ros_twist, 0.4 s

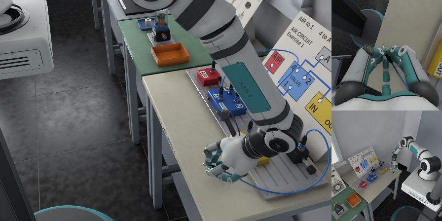R 516 -196 56, -34 48 -81, 69 -46 -56, 19, tips 0 -16 145, 14 -5 144, 13 14 146, -12 13 145, -16 -5 145. Base. Camera 206 -770 771, 22 74 -64, 96 -29 0

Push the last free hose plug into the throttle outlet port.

twist: {linear: {x: 0.065, y: 0.074, z: 0.019}, angular: {x: 0.27, y: -0.33, z: -0.58}}
gripper: {position: 0.016}
thumb: {thumb_x: 0.000, thumb_y: 0.000, thumb_z: 0.000}
index: {index_x: 0.000, index_y: 0.000, index_z: 0.000}
middle: {middle_x: 0.000, middle_y: 0.000, middle_z: 0.000}
ring: {ring_x: 0.000, ring_y: 0.000, ring_z: 0.000}
little: {little_x: 0.000, little_y: 0.000, little_z: 0.000}
cmd_vel: {linear: {x: 0.000, y: 0.000}, angular: {z: 0.000}}
